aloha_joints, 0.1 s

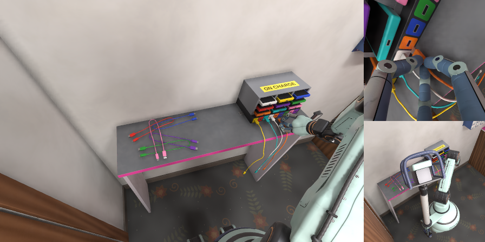R joints 59 47 99 93 45 42, 423 -446 878, 74 0 -67, -67 1 -74, 1, tips 0 -11 146, 5 4 145, -6 4 145. Torso joints 278. Base. Head -15 50. Camera 47 190 1524, 62 -17 -77, -26 -97 0
[1.027, 0.823, 1.735, 1.625, 0.784, 0.741, 0.01, 0.000, -0.011, 0.146, 0.005, 0.004, 0.145, -0.006, 0.004, 0.145, 0.278, 0.000, 0.000, 0.000, -0.263, 0.873]

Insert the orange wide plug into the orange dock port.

[1.027, 0.824, 1.734, 1.625, 0.784, 0.741, 0.00, 0.000, 0.007, 0.136, -0.004, -0.010, 0.135, 0.001, -0.007, 0.139, 0.278, 0.000, 0.000, 0.000, -0.264, 0.873]
